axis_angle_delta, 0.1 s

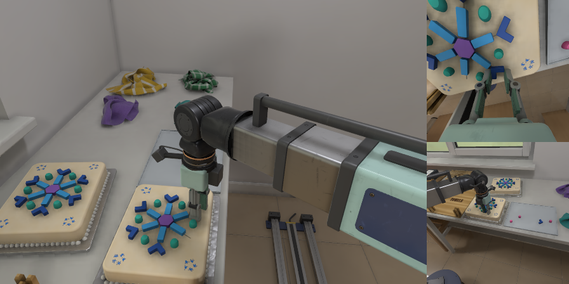R 612 161 66, 0 0 -100, 62 -78 0, 25. Base. Camera 208 379 538, 72 -44 -54, -51 -86 3

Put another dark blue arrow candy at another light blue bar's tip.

position: 0.0 0.0 -0.1; rotation: 0.03 -0.07 1.00 0.1; gripper: 4.0
base: 0.0 0.0 0.0
